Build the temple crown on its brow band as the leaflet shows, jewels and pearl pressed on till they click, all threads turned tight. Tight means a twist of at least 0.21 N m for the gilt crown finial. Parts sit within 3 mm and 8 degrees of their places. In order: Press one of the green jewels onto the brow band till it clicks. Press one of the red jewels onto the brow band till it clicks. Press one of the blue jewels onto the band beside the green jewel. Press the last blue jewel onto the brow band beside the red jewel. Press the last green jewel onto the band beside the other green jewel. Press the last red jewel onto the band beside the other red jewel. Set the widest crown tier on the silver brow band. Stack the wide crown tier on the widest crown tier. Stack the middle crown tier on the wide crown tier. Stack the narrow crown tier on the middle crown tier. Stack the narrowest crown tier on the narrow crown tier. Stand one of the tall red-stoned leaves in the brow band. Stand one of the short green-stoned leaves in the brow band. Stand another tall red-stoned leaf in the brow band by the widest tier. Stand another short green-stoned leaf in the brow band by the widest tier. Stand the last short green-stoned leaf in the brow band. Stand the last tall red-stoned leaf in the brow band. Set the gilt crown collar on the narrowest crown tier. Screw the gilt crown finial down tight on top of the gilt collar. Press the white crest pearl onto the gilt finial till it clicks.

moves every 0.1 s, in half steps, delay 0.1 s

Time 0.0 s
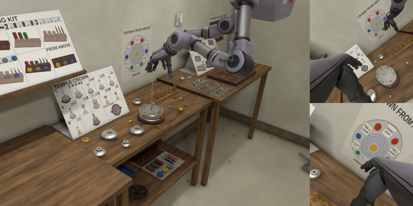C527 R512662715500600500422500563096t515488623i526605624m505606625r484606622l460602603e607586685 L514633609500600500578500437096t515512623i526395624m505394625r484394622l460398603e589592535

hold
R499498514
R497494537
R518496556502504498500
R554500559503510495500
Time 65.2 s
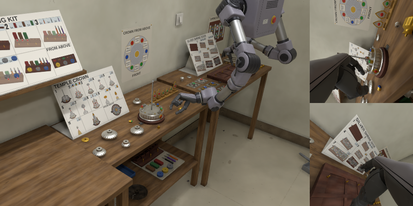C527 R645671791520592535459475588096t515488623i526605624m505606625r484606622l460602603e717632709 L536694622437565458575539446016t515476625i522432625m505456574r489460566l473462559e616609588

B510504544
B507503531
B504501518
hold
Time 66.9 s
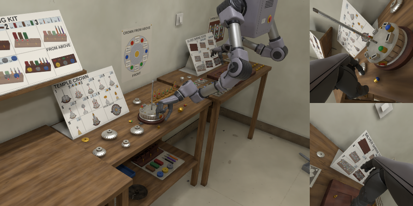C527 R626671792514592537447475581096t515488623i526605624m505606625r484606622l460602603e709632721 L518702610484589457599515494016t515476625i522432625m505456574r489460566l473462559e607618590

hold
hold
L500500500500500500500
hold
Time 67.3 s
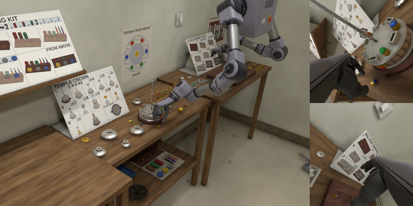C527 R626671792514592537447475581096t515488623i526605624m505606625r484606622l460602603e709632721 L516705610490591460599510499016t515476625i522432625m505456574r489460566l473462559e603620592

hold
L500514500500498500500
L500526500
L500532502500498500500
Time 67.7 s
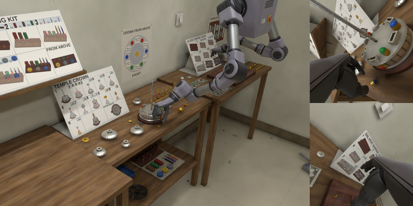C527 R626671792514592537447475581096t515488623i526605624m505606625r484606622l460602603e709632721 L515706610491591460600510500016t515476625i522432625m505456574r489460566l473462559e603621593

L500530502500498500500
L500526500
L500520500
L500514500
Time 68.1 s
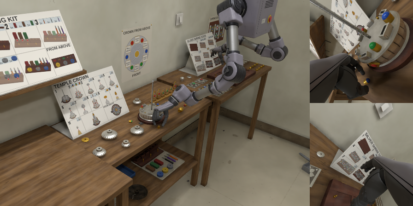C527 R626671792514592537447475581096t515488623i526605624m505606625r484606622l460602603e709632721 L515712611491591460600510501016t515476625i522432625m505456574r489460566l473462559e604625598

L500508500
L500504500
hold
Lt501500500
Lt502500500
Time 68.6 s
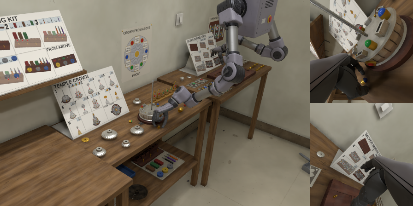C527 R626671792514592537447475581096t515488623i526605624m505606625r484606622l460602603e709632721 L515714611492591460600510501017t514476624i522432625m505456574r489460566l473462559e604626599

Lt502498500i500501500
Lt501495500i499504500
hold
Lt501494500i500504500
Lt501494500i499504500
Li499504500
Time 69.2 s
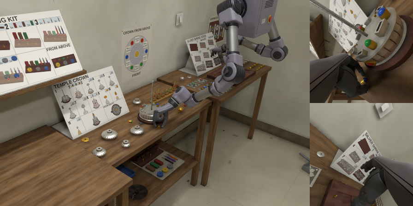C527 R626671792514592537447475581096t515488623i526605624m505606625r484606622l460602603e709632721 L515714611492591460600510501011t514472625i522436625m505456574r489460566l473462559e604626599

Lt502495500i500504500
Lt502494500i500505500
Lt502494500i500505500
Lt501493499i499505500
